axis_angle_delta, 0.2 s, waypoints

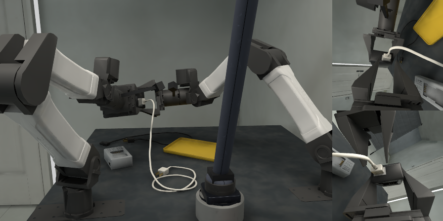R 406 164 181, 1 100 -6, 30 5 95, 65. L 357 154 182, 91 -26 -31, -33 -3 -94, 40. Camera -570 170 363, 97 -10 -22, -11 -99 -2

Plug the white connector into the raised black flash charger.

right position: -0.1 0.0 -0.7; rotation: -0.85 -0.51 0.13 1.4; gripper: 5.5
left position: -1.6 1.5 -0.4; rotation: 0.74 0.60 0.31 3.3
